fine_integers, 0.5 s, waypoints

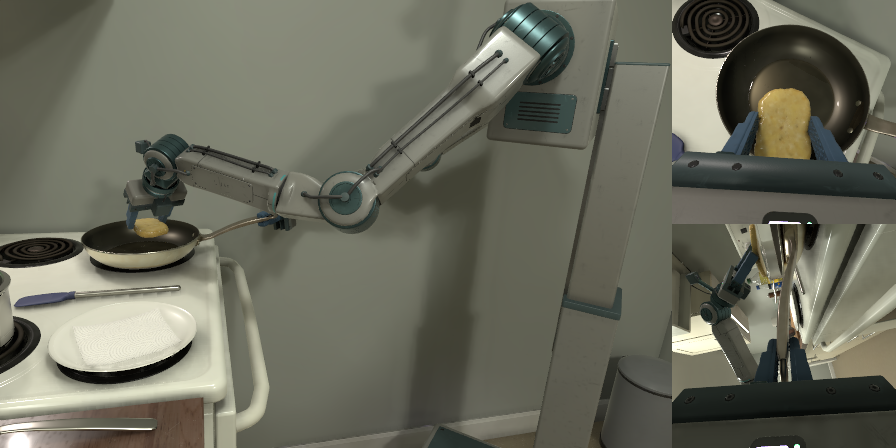R 648 235 1002, -7 100 -7, -10 -8 -99, 12. L 765 494 1036, 60 -21 -77, -33 -94 0, 59. Camera -90 1184 1363, 46 -84 -29, -87 -50 5
64815,23461,100187,-16421,329,1367,1217,76494,49398,103585,28108,-4779,10185,5929

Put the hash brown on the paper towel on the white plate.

64772,23470,100261,-16354,327,1348,844,68209,58049,103946,29727,1157,10806,5800
